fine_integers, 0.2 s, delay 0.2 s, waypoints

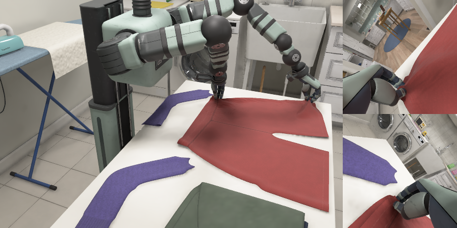R 289 188 24, 0 -2 -100, -9 100 -2, 0, tips 11 39 101, 14 50 105, 3 51 105, -10 46 102. L 659 305 24, 1 3 -100, -100 -8 -2, 0, tips 10 -38 101, 15 -50 105, 4 -51 106, -10 -44 102. Base. Camera 560 -979 640, -32 80 -51, 93 37 -1
28888,18772,2374,1395,-31333,244,0,1098,3915,10074,1427,4970,10466,303,5086,10520,-1034,4572,10237,65938,30483,2447,-22863,21096,142,3,973,-3779,10128,1481,-4990,10532,374,-5093,10588,-1037,-4377,10239,0,0,0

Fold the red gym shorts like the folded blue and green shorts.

28561,16856,7680,1761,-31242,-1033,0,1633,5987,8894,1637,3222,9742,389,4161,10061,-1018,4563,10261,65540,28806,8893,-22867,19809,791,0,1662,-6042,8853,1606,-3013,9630,404,-3912,10049,-1038,-4461,10240,37,1,2
